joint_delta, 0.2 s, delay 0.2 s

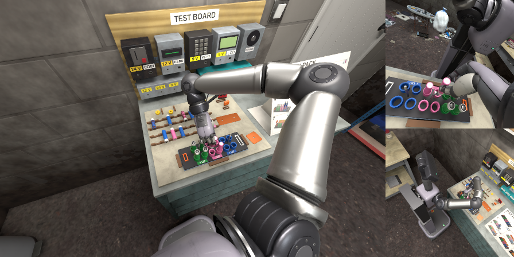R joints 134 48 41 107 -41 -102 -104, 336 -220 969, -14 -37 -92, -89 45 -4, 5, tips 13 26 105, 13 52 105, 6 36 57, -8 35 51. Torso joints 721. Base. Head -25 52. Camera 119 -34 1387, 56 -26 -79, -42 -91 0

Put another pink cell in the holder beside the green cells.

R455456508515459487444495t501507499i501493498m500500500r500500500 T499 B500500500
